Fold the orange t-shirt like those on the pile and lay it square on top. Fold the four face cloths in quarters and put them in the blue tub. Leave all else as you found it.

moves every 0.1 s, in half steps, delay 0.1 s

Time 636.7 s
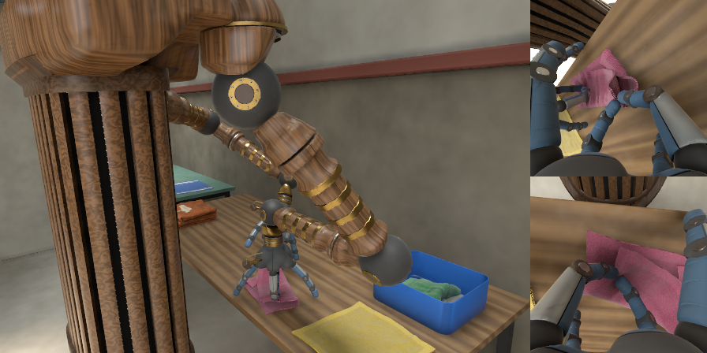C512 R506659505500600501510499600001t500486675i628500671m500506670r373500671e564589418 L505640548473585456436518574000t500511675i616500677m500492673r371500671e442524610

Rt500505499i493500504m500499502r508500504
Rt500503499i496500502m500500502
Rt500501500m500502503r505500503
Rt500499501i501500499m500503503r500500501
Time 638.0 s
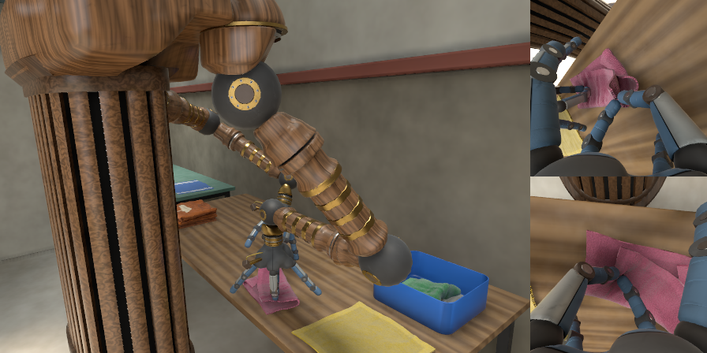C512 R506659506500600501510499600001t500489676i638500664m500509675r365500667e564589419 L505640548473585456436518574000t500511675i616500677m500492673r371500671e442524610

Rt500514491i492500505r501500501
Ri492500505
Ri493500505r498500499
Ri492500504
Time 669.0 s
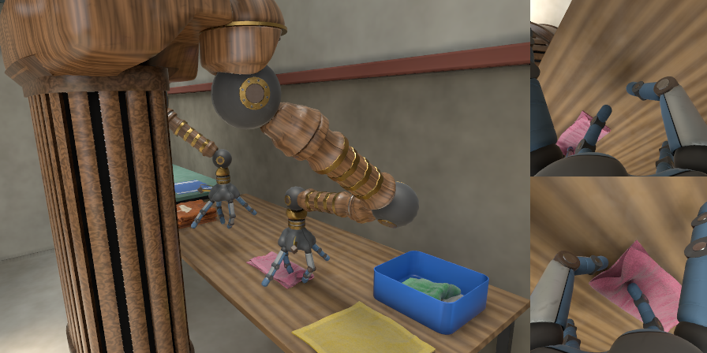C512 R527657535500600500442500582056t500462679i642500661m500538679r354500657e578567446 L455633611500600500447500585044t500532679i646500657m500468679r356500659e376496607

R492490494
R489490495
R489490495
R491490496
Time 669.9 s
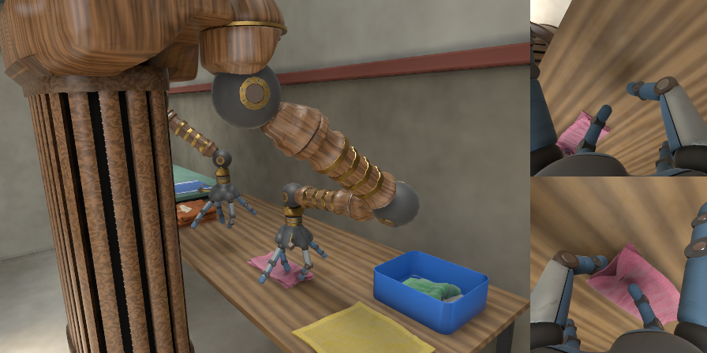C512 R524654534500600500442500582058t500461679i642500661m500539679r354500657e578567446 L455634611500600500447500585044t500532679i646500657m500468679r356500659e376496607

R498516499505498503500
R496518498506498505500
R496518498505498504500
R496518500505500503500
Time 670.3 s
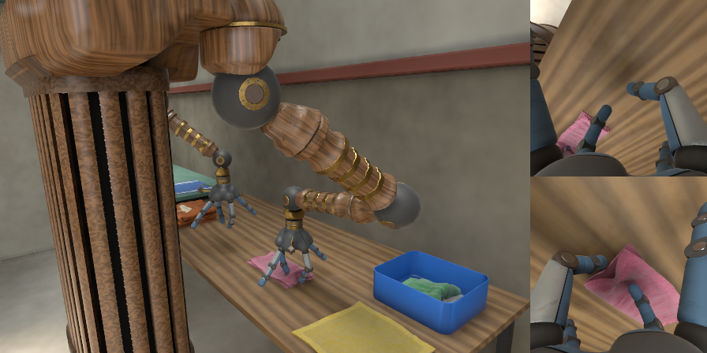C512 R523657534498600503441496581059t500461679i642500661m500539679r354500657e578567444 L455634611500600500447500585044t500532679i646500657m500468679r356500659e376496607

R497516501505500503500
R497514501505498503500t500502500i504500496m500498500
R497510501t500504499i503500497m500495499r501500501
R495510502t500509497i499500500m500488496r505500504
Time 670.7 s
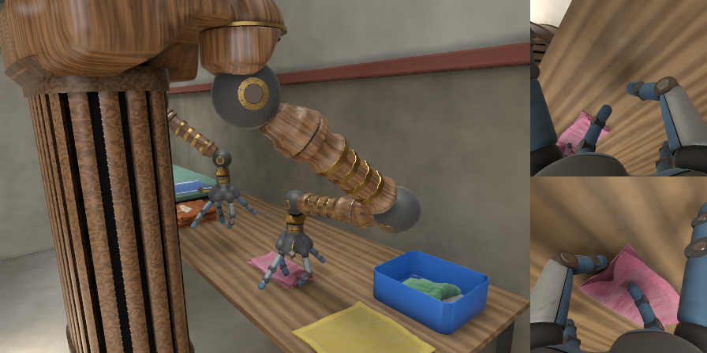C512 R523659535496600506441493580058t500461678i642500661m500539678r354500657e577569442 L455633611500600500447500585044t500532679i646500657m500468679r356500659e376496607

R495510502503500504500t500514494i497500503m500480491r508500507
R495508502t500518492i495500504m500474487r508500507
R496506500504500502500i495500504m500480490r508500506
R497502501t500509497i494500504m500488495r508500506
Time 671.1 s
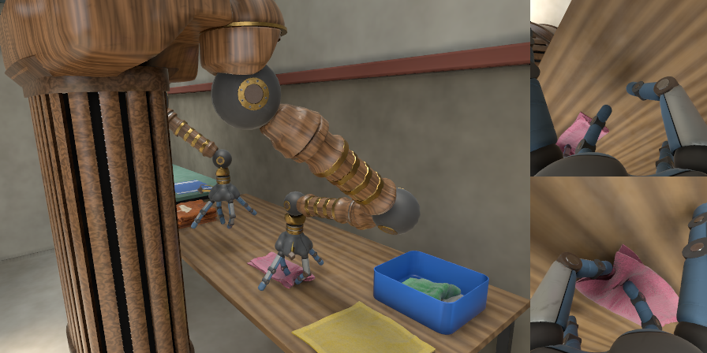C512 R522661536495600507441491580026t500475673i637500665m500521671r360500663e577570442 L455634611500600500447500585044t500532679i646500657m500468679r356500659e376496607

R497500501502500501500i494500504m500495500r507500505
R496500503502500501500t500504500m500496500r508500505
R496502503502500501500t500506499i494500504m500494499r507500505
R497502501502500501500t500507500i494500504m500494500r506500504
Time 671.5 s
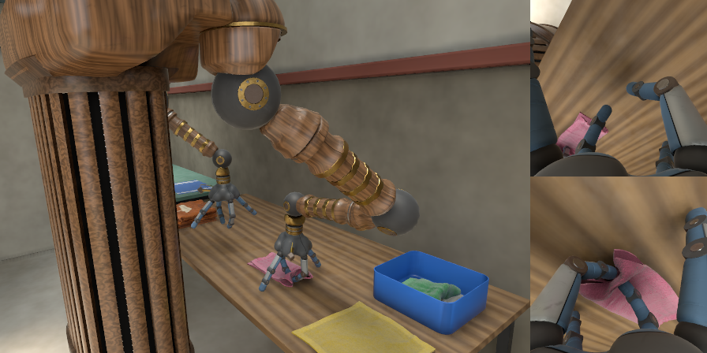C512 R521661536494599508441490580008t500483671i631500670m500510668r369500669e576570442 L455633611500600500447500585044t500532679i646500657m500468679r356500659e376496607

R497500501504500502500t500505502i494500503m500498503r505500503
R497502501t500503502i497500501m500500504r500500499
R497504501t500503501i498500501m500501504r500500499
Rt500503501i496500502m500501504r501500500
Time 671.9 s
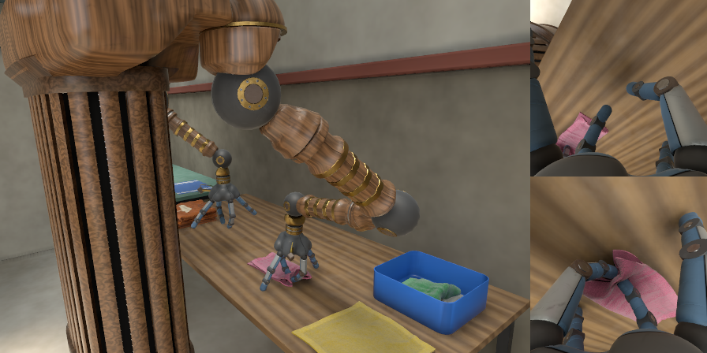C512 R521660537493599510441488580006t500484675i624500674m500510671r376500674e576571442 L455633611500600500447500585044t500532679i646500657m500468679r356500659e376496607

Rt500502501i497500501m500503504r504500502
Rt500500502i501500499m500504504r501500500
Ri507500496m500504503r496500497
Rt500498501i511500494m500504503r491500494
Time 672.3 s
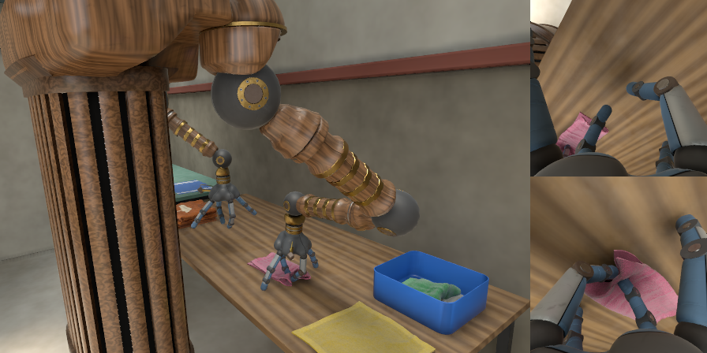C512 R521660537493599510441488580006t500486677i621500675m500511675r377500674e576571442 L455633611500600500447500585044t500532679i646500657m500468679r356500659e376496607

Ri510500494m500504503r490500494
Rt500496501i509500494m500506503r491500494
Rt500494502i511500492m500508503r488500492
Rt500492502i513500490m500511503r487500490
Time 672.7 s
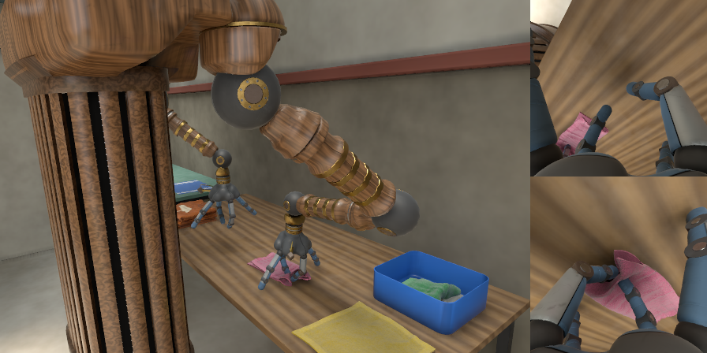C512 R521660537493599510441488580007t500485677i633500668m500512675r367500668e576571442 L455634611500600500447500585044t500532679i646500657m500468679r356500659e376496607

Rt500492503i511500491m500511504r490500493
Rt500491503i506500495m500511504r494500495
Rt500495503m500506504
Rt500500501i500500499m500499500r501500501
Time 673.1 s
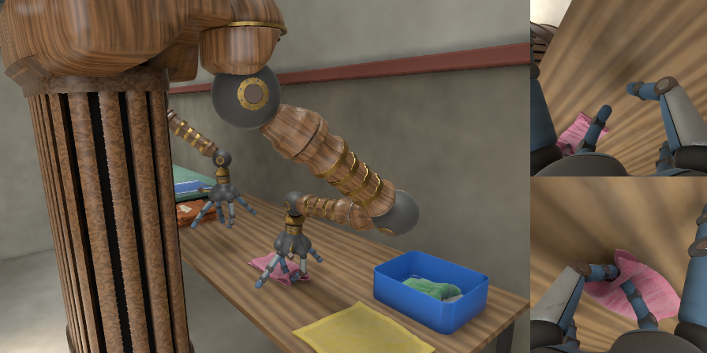C512 R521660538493599510441488580015t500483676i645500659m500518676r355500658e576571442 L455633611500600500447500585044t500532679i646500657m500468679r356500659e376496607

R499508497t500508497i497500503m500488494r506500505
Rt500514492i493500506m500478487r507500506
Rt500514492i492500506m500479487r508500506
Ri492500506m500483489r508500506
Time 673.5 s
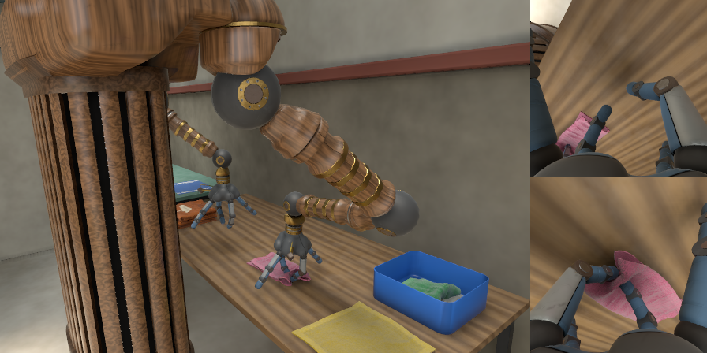C512 R521660537493599510441488580005t500487675i643500660m500512673r358500661e576571442 L455634611500600500447500585044t500532679i646500657m500468679r356500659e376496607

R499504497t500511493i492500506r508500506
R498504499i492500505r508500505
Ri492500505r508500505
Ri492500505r508500505
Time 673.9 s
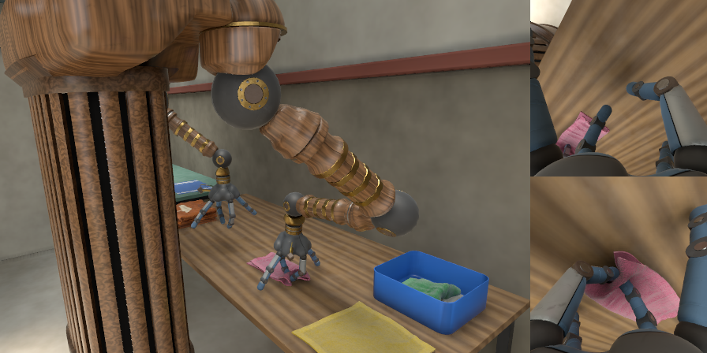C512 R520661538493599510441488580003t500488674i633500668m500511673r368500668e576571442 L455633611500600500447500585044t500532679i646500657m500468679r356500659e376496607

R498506499i492500505r508500505
Ri491500505r509500505
hold
R498506499r505500502
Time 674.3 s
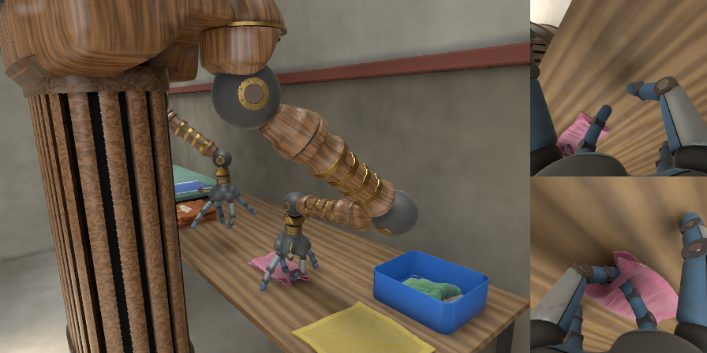C512 R520661538493599510441488580003t500488674i623500674m500511673r377500674e576571442 L455633611500600500447500585044t500532679i646500657m500468679r356500659e376496607

Ri496500501r504500502
R497498501r504500501
R497490501i497500501
R497480501
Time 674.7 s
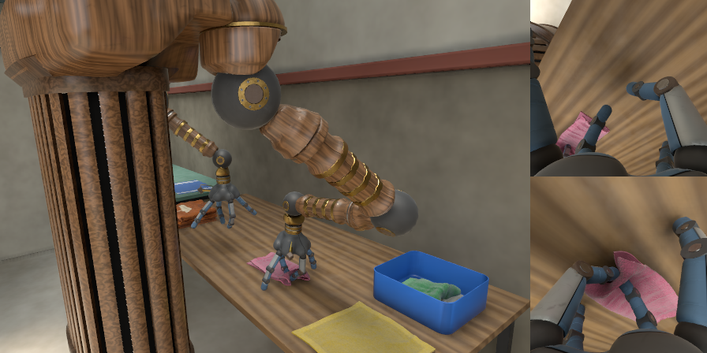C512 R520660538493599510441488580003t500488674i616500676m500511673r384500677e576571443 L455634611500600500447500585044t500532679i646500657m500468679r356500659e376496607

R497474501
R496470503498500499500
R493468505e506482521
R490466511496500498500
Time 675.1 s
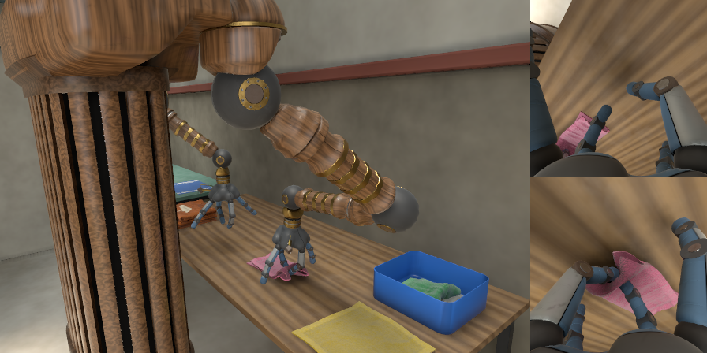C512 R519654539493599509441489580003t500488674i616500677m500511673r385500677e577569444 L455633611500600500447500585044t500532679i646500657m500468679r356500659e376496607

R489466513
R492480507498500499500
R497494501
hold
